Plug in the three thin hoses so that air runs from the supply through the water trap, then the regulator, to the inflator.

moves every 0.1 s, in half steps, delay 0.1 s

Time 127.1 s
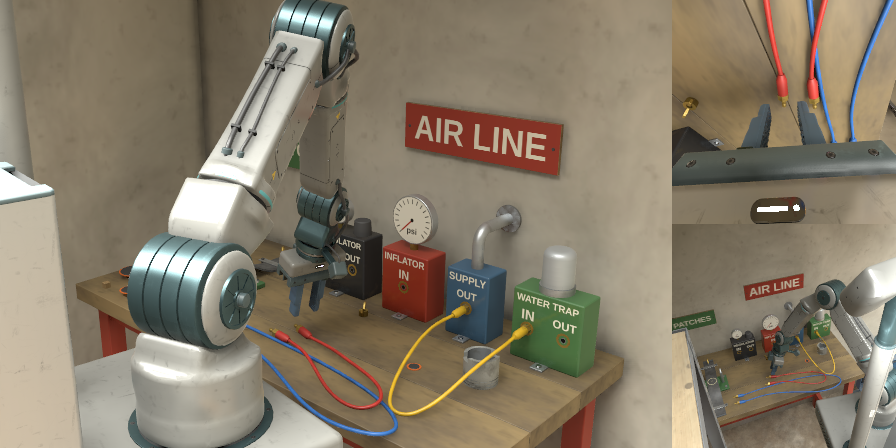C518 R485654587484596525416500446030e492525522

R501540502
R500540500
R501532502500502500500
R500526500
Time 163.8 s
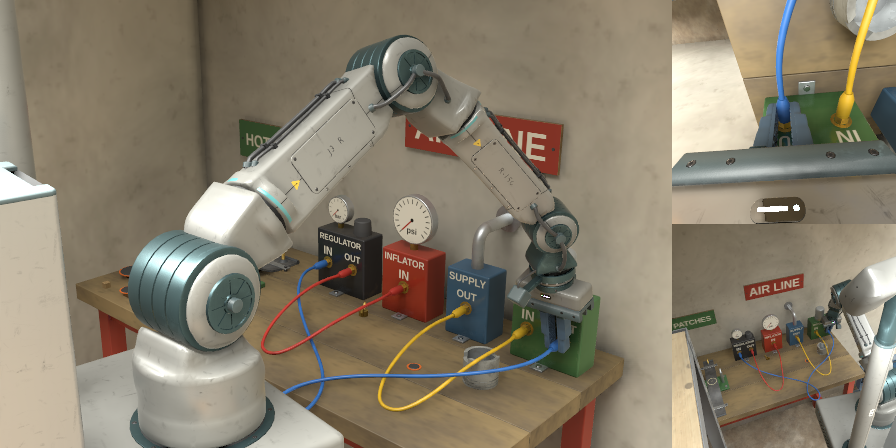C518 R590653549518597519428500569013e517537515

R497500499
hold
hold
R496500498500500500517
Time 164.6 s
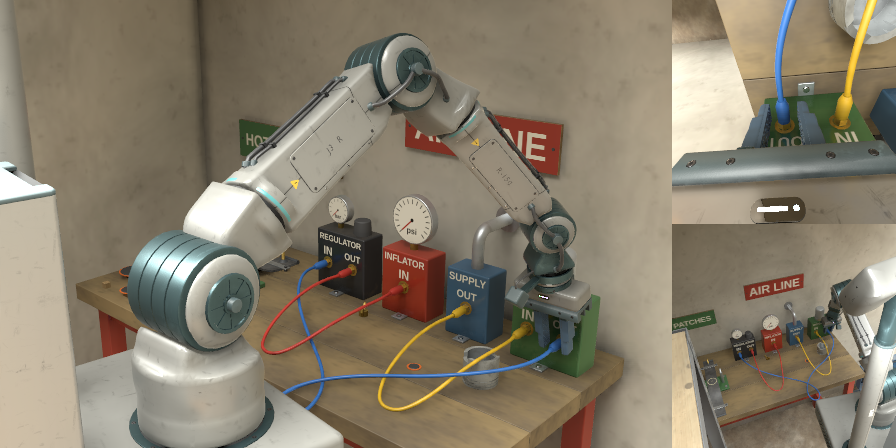C518 R589653549518596519427501569030e517537514

R495478496
R487454487e478466490
R477428474e461442479
R462414462500500500540e453426466
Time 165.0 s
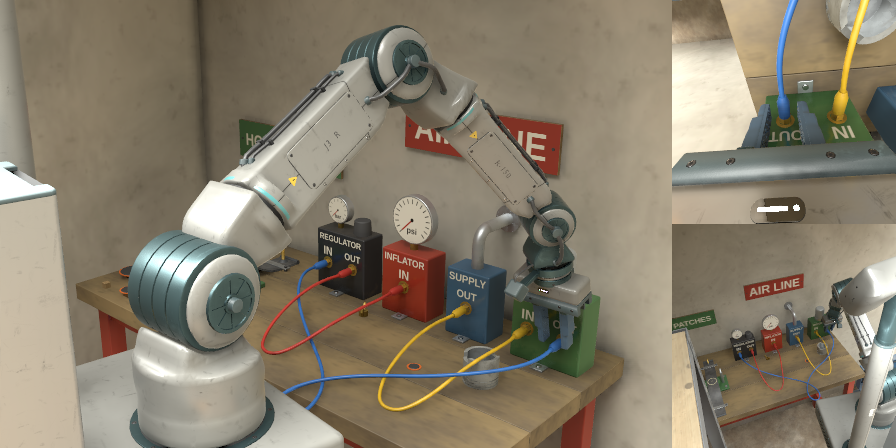C518 R588648547519596519428501569030e515533513

R451414448500500500540e446420456
R444422441501500502540e443422451
R442428442501500502540
R453442452500500500540
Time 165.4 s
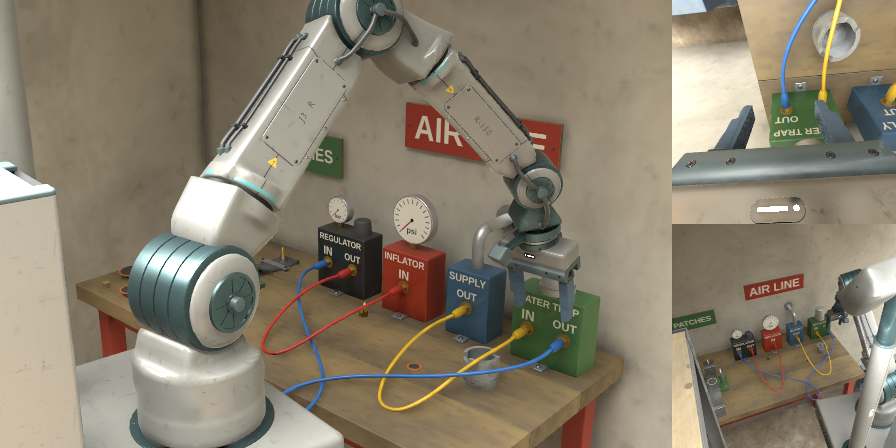C518 R580632539519596519427500569070e504516504

R469460465
R483478480
R493492493
hold
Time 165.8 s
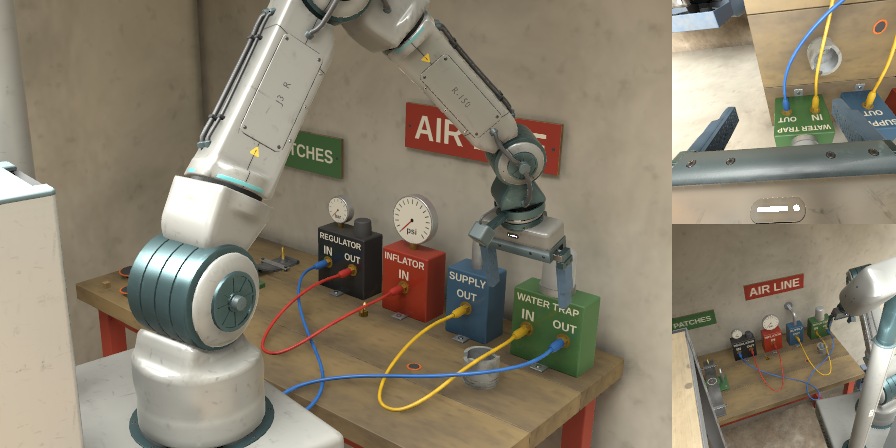C518 R571620529519596520428500569110e495507496

hold
hold
hold
hold
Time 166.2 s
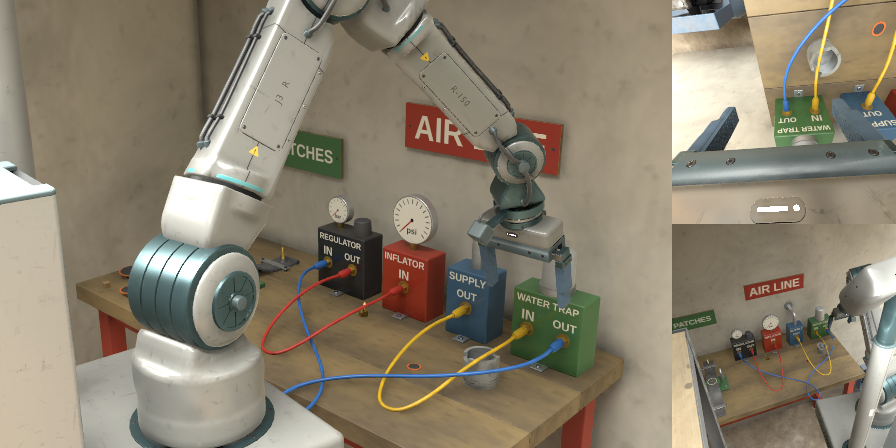C518 R570620529519596520428500569110e495507496

hold
hold
hold
hold
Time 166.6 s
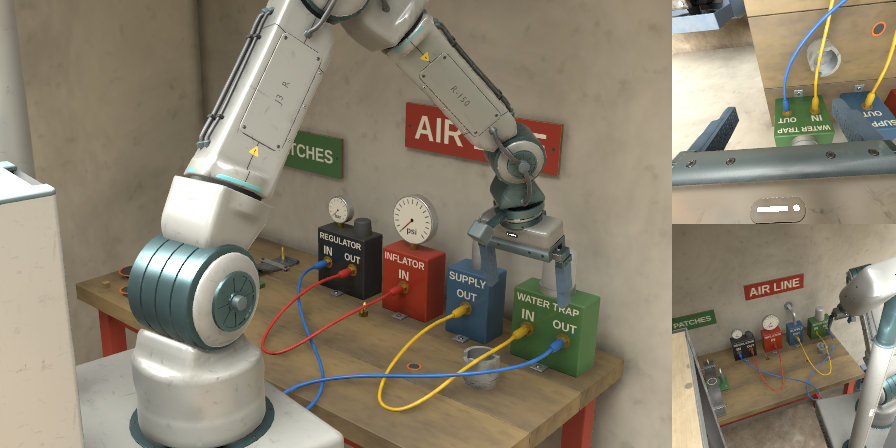C518 R571620529519596520428500569110e495507496

hold
hold
hold
hold
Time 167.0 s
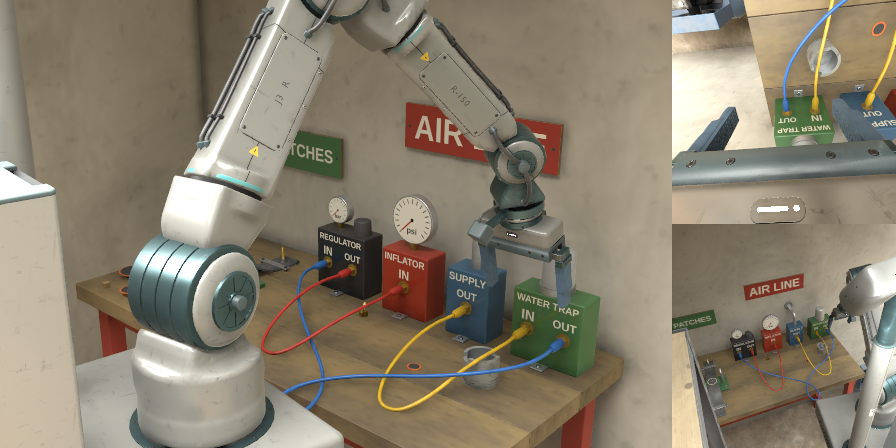C518 R570620529519596520428500569110e495507496

done
